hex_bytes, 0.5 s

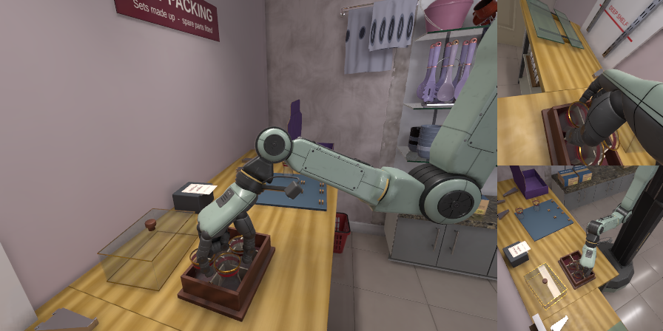R -65 349 392, 1 100 0, -93 1 -37, 41, tips 19 15 149, 20 97 150, 8 53 84, -13 49 76. Camera 441, -2 33 94, 100 6 0

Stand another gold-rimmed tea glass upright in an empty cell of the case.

7BB7C86F480080081DA4B8008008008008008008007FC8278007FF80C
